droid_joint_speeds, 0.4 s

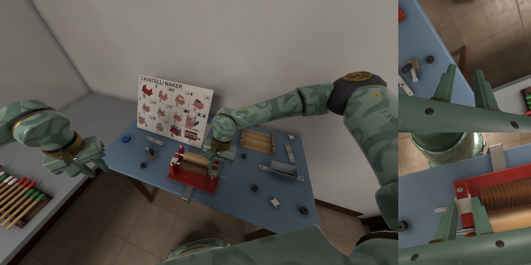R joints 98 35 -116 110 -97 72 -103, 362 -117 103, -30 17 -94, 51 86 0, 23. L joints 122 57 -126 125 -111 83 -122, 393 260 195, 0 -1 -100, -32 95 -1, 28. Torso joints 332. Base. Camera 146 -15 586, 66 -13 -74, -19 -98 0

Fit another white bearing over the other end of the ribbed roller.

[0.01, 0.01, 0.02, 0.01, 0.02, 0.01, -0.01, 0.66, 0.00, 0.00, 0.00, 0.00, 0.00, 0.00, 0.00, 0.75, 0.000, 0.000, 0.000, 0.000]
